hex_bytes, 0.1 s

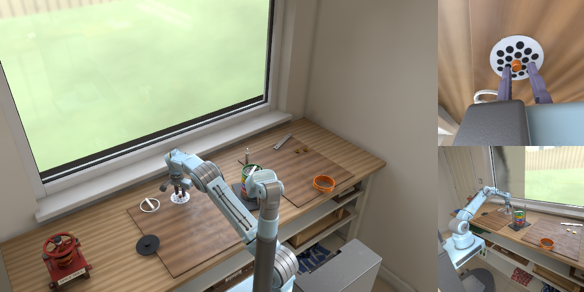R -207 1202 1379, 0 100 -1, 90 0 -43, 26. Base. Camera 1241, 0 56 83, 100 1 0

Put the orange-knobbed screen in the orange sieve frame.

7FF8018397FF7FF7F2A4C800800800
